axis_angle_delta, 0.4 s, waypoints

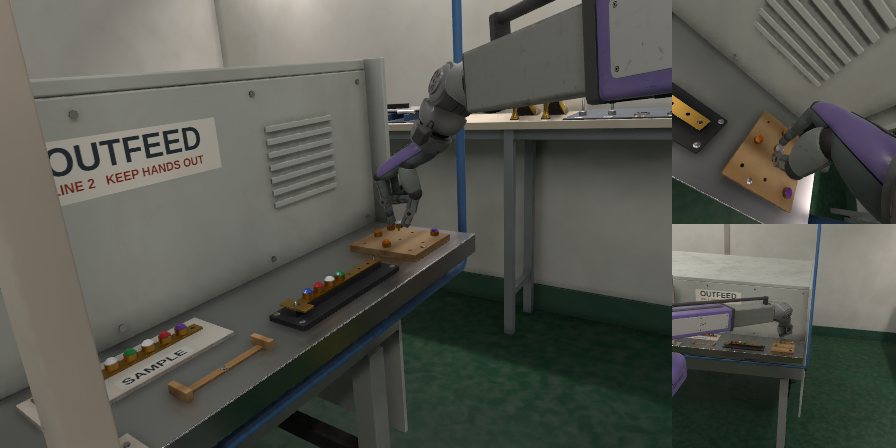R 689 -426 53, -4 -1 -100, 100 -1 -4, 0, tips 15 37 122, 15 65 123, 6 35 84, -8 30 75, -18 32 68. Base. Camera 245 286 294, 61 -74 -28, -79 -61 -9

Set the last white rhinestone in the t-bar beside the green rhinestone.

position: -1.4 11.7 0.0; rotation: 0.84 0.40 0.37 0.2; thumb: 0.0 0.1 -0.1; index: 0.0 -0.2 0.0; middle: 0.0 0.0 0.1; ring: 0.0 0.0 -0.1; little: 0.1 0.0 0.0
base: 0.0 0.0 0.0
